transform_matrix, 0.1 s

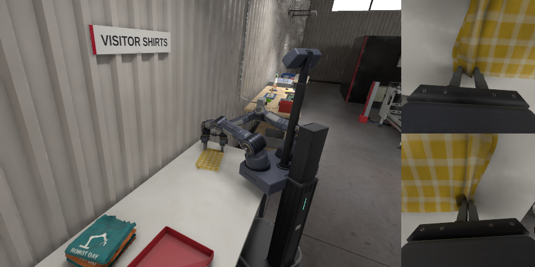R 563 49 20, -1 0 -100, 76 -65 -1, 3. L 685 148 14, 0 0 -100, -67 74 0, 28. Base. Camera -775 1093 889, 79 -48 -39, -51 -86 4
right matrix: 0.651 0.759 -0.006 0.563 0.759 -0.651 0.003 0.049 -0.001 -0.007 -1.000 0.020; gripper: 0.003
left matrix: -0.739 -0.674 0.004 0.685 -0.674 0.739 -0.002 0.148 -0.002 -0.004 -1.000 0.014; gripper: 0.028
base: 0.000 0.000 0.000

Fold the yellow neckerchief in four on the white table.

right matrix: 0.651 0.759 -0.006 0.564 0.759 -0.651 0.003 0.049 -0.002 -0.007 -1.000 0.019; gripper: 0.006
left matrix: -0.739 -0.674 -0.007 0.683 -0.674 0.739 -0.002 0.149 0.007 0.003 -1.000 0.009; gripper: 0.024
